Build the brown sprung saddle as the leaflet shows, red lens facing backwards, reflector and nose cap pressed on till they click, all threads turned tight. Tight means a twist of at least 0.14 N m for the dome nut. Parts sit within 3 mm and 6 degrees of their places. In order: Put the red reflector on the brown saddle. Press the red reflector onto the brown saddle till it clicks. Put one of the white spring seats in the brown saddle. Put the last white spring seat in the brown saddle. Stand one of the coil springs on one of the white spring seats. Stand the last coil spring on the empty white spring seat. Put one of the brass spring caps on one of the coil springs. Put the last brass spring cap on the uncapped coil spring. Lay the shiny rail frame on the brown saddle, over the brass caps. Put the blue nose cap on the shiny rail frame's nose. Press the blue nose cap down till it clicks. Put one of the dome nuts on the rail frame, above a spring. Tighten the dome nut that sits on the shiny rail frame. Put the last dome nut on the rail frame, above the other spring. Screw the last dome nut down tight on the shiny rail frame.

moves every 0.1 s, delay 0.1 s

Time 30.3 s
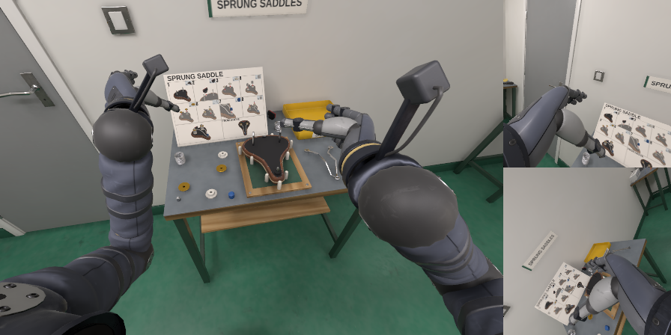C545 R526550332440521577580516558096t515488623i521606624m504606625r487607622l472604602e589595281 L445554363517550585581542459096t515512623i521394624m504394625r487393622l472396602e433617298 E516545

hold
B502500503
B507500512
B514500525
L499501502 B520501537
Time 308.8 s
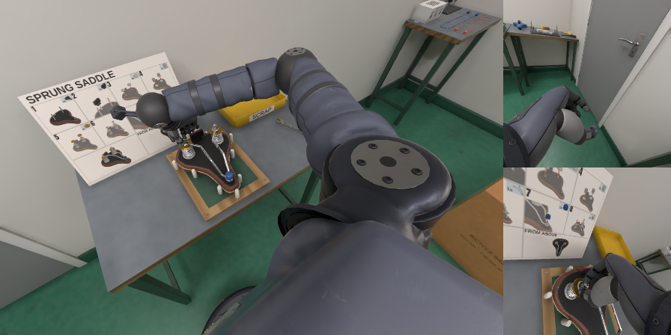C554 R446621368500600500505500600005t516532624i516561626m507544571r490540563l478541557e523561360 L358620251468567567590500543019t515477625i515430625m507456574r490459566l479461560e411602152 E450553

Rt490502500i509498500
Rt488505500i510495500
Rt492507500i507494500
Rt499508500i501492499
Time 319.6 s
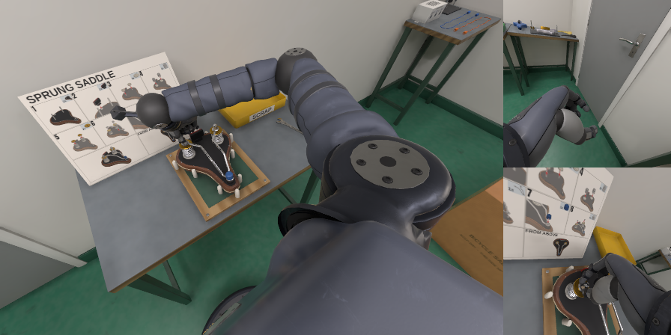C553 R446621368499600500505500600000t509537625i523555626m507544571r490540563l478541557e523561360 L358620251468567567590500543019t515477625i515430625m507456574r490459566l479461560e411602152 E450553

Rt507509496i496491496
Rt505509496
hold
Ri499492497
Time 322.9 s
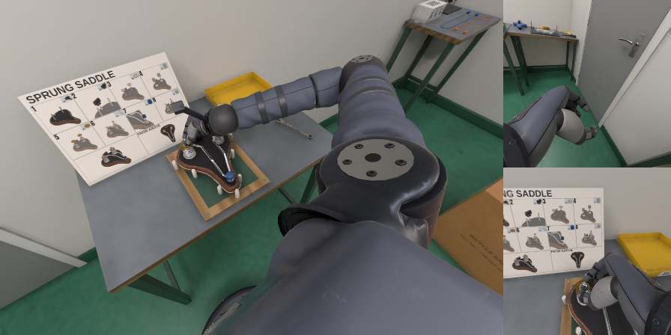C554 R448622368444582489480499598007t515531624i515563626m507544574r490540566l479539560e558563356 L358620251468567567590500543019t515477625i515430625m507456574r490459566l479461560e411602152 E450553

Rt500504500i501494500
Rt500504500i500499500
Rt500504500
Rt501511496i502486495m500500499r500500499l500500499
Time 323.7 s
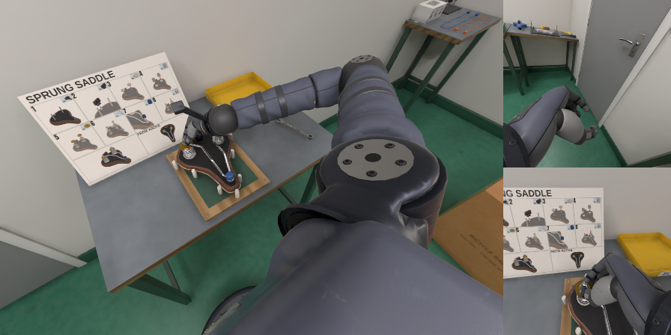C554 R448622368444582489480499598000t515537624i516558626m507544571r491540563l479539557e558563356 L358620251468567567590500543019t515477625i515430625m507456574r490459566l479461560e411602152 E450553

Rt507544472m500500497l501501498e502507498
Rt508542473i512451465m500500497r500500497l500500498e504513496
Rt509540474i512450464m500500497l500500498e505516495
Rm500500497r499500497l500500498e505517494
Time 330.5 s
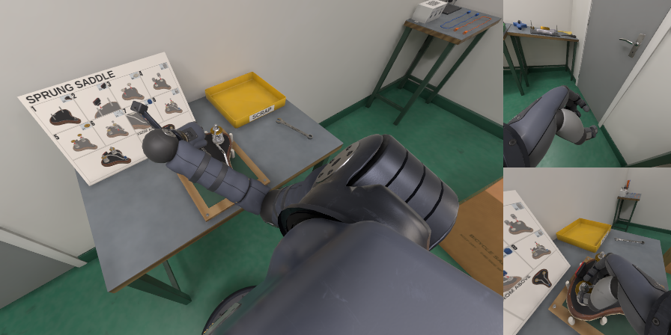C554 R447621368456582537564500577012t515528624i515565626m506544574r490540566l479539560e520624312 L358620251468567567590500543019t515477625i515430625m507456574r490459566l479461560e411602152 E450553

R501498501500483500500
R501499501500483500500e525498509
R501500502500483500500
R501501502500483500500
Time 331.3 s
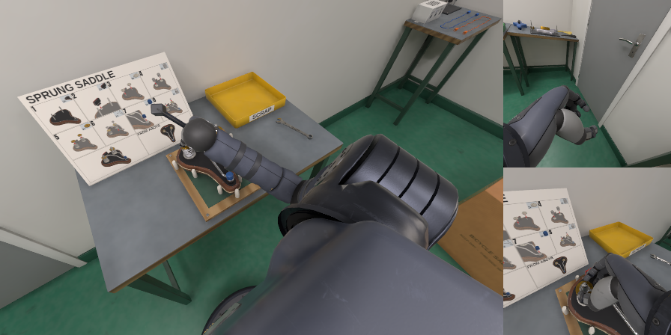C553 R447621368444582510517500598012t515528624i515565626m506544574r490540566l479539560e540621319 L358620251468567567590500543019t515477625i515430625m507456574r490459566l479461560e411602152 E450553

R501501502500483500500e523489513
R501501502500483500500
R501501502500484500500
R500500502500487500500
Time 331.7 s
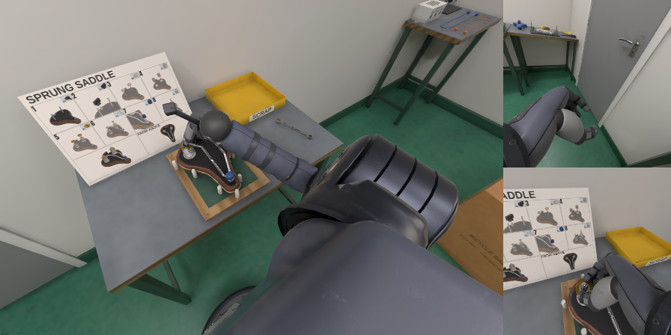C554 R448622368443582495491500600012t515528624i515565626m506544574r490540566l479539560e548616324 L358620251468567567590500543019t515477625i515430625m507456574r490459566l479461560e411602152 E450553

R500500501500493501500
hold
R500500499500499500500
hold
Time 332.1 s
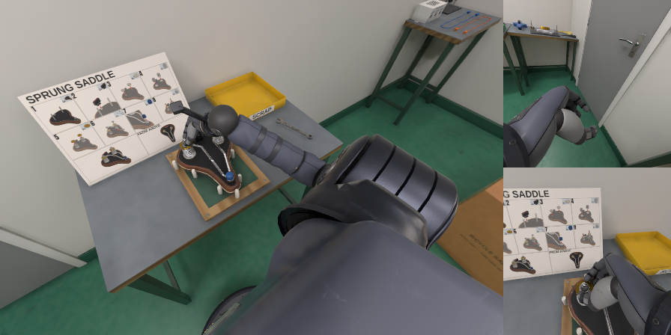C554 R448622368443582490482499598012t515528624i515565626m506544574r490540566l479539560e550615325 L358620251468567567590500543019t515477625i515430625m507456574r490459566l479461560e411602152 E450553

Rt500504500i500494500
hold
Ri500494500
R500500500t500503500i501494500
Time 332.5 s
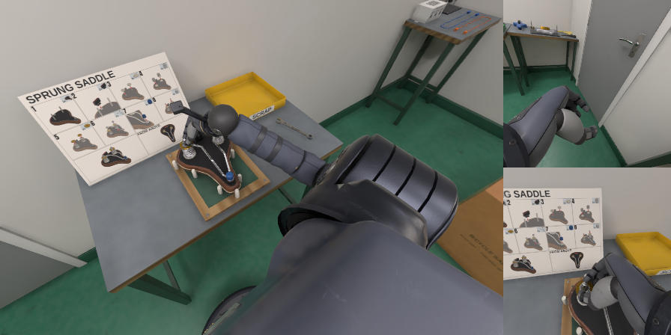C554 R448622368444582490481499598006t515531624i515561626m506544574r490540566l479539560e550615325 L358620251468567567590500543019t515477625i515430625m507456574r490459566l479461560e411602152 E450553

Rt500503500i500499499
Rt500503500i500499499
Rt500504500
Rt500504500
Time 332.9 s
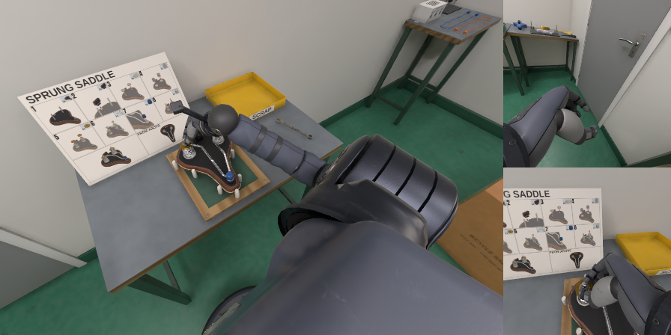C554 R448622368444582490481499598003t515534624i516560626m506544574r490540566l479539560e550615325 L358620251468567567590500543019t515477625i515430625m507456574r490459566l479461560e411602152 E450553

Rt501508498i502490497r500500499l500500499
Rt503526489i505472487m500500497r500500497l501501498
Rt506541476i509458473l501500497
Rt507544471i510456468m500500497r500500497l501500497
R500500500500504500500t508545471i510455468m500500497r500500497l501500497
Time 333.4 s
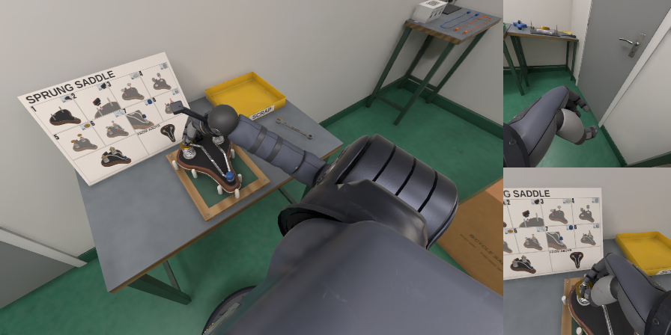C554 R448622368444582490481500598000t515537624i517558625m506544572r490540564l479539558e550615325 L358620251468567567590500543019t515477625i515430625m507456574r490459566l479461560e411602152 E450553

R500500499500511500500i510455467m500500497r500500497
R501500499500516500500t508542473i511453467m500500497r500500497l500500498
R501500499500518500500i511452466m500500497r500500497l500500498
R501500499500518500500
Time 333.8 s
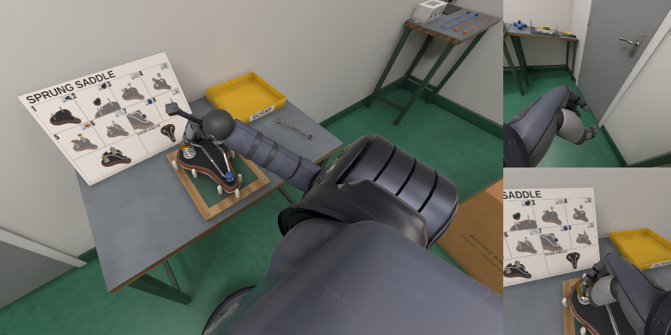C553 R447622368442582500498499600000t513540623i516560625m507544568r491540560l479539555e544619320 L358620251468567567590500543019t515477625i515430625m507456574r490459566l479461560e411602152 E450553

R501500499500517500500t510540474m500500497r500501497l500501498e480508492
R501500499500517500500
R502500499500518499500m500500497
R502500499500514499500r499501499l500501499
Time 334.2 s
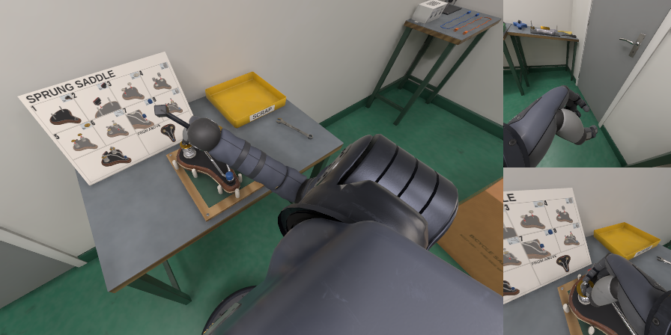C554 R447621368444582514524499597000t512540622i516560625m507544565r491541557l479540552e535623316 L358620251468567567590500543019t515477625i515430625m507456574r490459566l479461560e411602152 E450553

R502500500500507500500
hold
Ri511451465m500501499r500502499l500501499
hold
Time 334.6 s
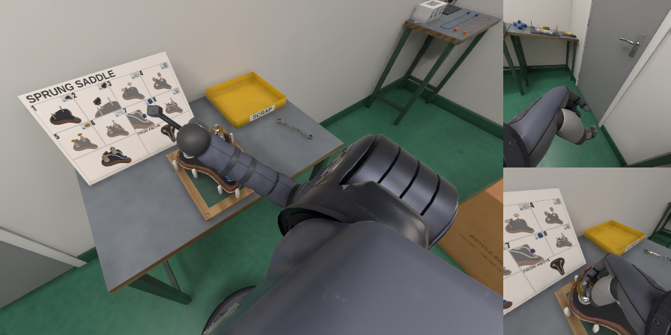C553 R447621368446581520533499594000t512540622i517560625m507544563r490542556l478541552e533623315 L358620252468567567590500543019t515477625i515430625m507456574r490459566l479461560e411602152 E450553

hold
R501500500500500500500t512539474
hold
hold
hold
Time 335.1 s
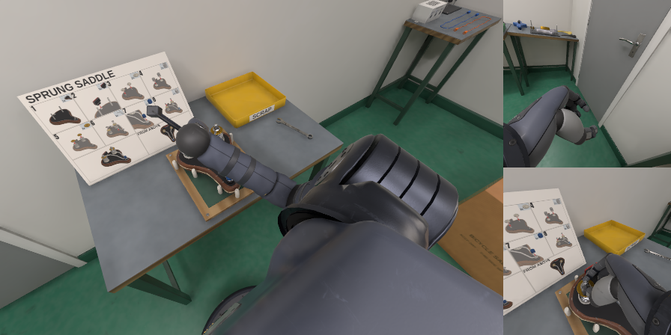C553 R447621367445581520533499594000t512541622i516561626m507545563r490543556l478542551e533623315 L358620251468567567590500543019t515477625i515430625m507456574r490459566l479461560e411602152 E450553

R501500500
Rt513538475
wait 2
R500500500500500500500
hold
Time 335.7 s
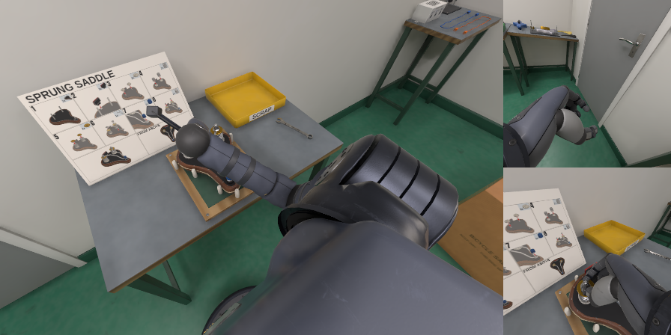C553 R447622367445581520534499594000t513541622i516561626m507545563r490543556l478542551e532623315 L358620251468567567590500543019t515477625i515430625m507456574r490459566l479461560e411602152 E450553

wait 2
Rt510532482i508457474
Rt504513495i502482494
Rt500499500i500501500
Rt500499500i500503500
Rt500498500i500504500
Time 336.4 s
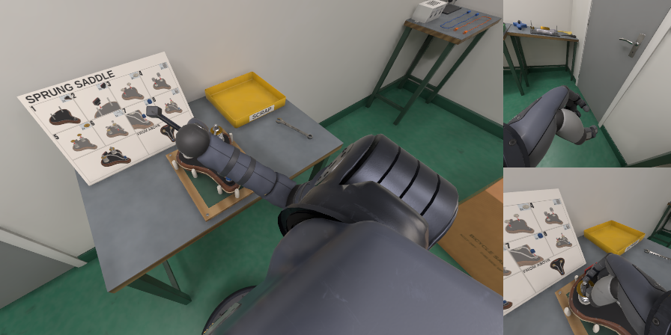C554 R447621367445581520533499594000t512538623i516562626m507545563r490543556l478542551e532623315 L358620251468567567590500543019t515477625i515430625m507456574r490459566l479461560e411602152 E450553

Rt501497500i500504500
Rt501491501i499504500m500499505r500499502l500499501
Rt502492501i499501499m500499506r500498506l501498505
Ri499499499m500500506r500498504l500498504
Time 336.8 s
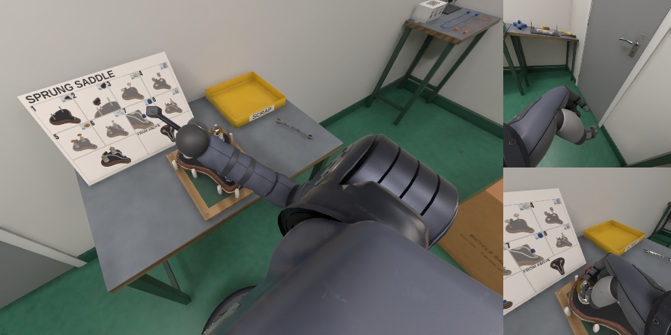C554 R447622367445581520533499594008t513533623i516567626m507544565r490542557l478541551e532623315 L358620251468567567590500543019t515477625i515430625m507456574r490459566l479461560e411602152 E450553

Rt501497501m500501504r500497504l501498504
Ri500499500m499501503r500499505l500499504
Rl501500504
Rm500500502
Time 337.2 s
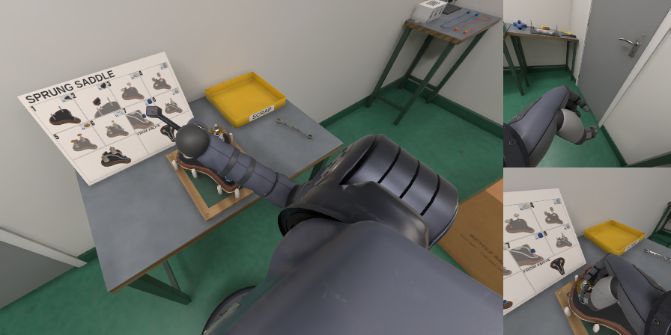C554 R447622367445581520533499594012t514528624i515566625m506545570r490540563l478539557e532623315 L358620251468567567590500543019t515477625i515430625m507456574r490459566l479461560e411602152 E450553

Rm500500502r500500502
Rl500500501
R501499500m500500501
R501499500499500499500m500499501
hold
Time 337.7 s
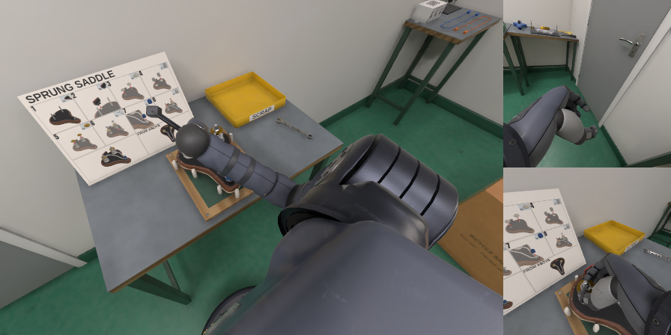C553 R447621367446582520533500594012t514528624i515566625m506545573r490540566l479539560e532623315 L358620251468567567590500543019t515477625i515430625m507456574r490459566l479461560e411602152 E450553

Rm500499501
Rm500499501
hold
R501500501500496500500
R503499503500489500500
R504498504500484500500
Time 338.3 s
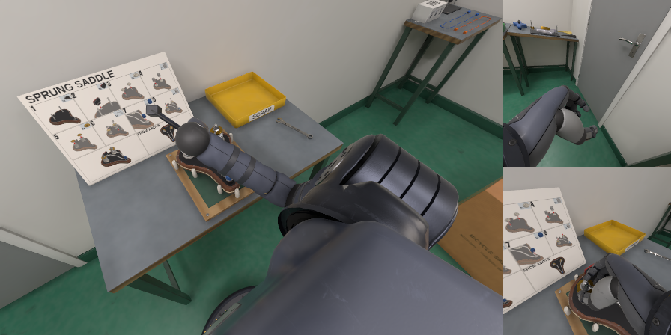C553 R447621368445582517529500596011t514528624i515566625m506543574r490540566l479539560e535623316 L358620252468567567590500543019t515477625i515430625m507456574r490459566l479461560e411602152 E450553

R502499503500483500500
R501501501500487500500
hold
R500500500
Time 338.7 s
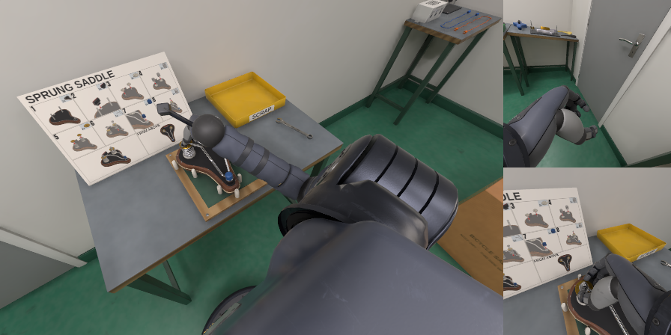C554 R448621368443582505509500600011t514528624i515566625m506543574r490540566l479539560e541620319 L358620251468567567590500543019t515477625i515430625m507456574r490459566l479461560e411602152 E450553

hold
Rt501505500i500496500
hold
Ri500496500
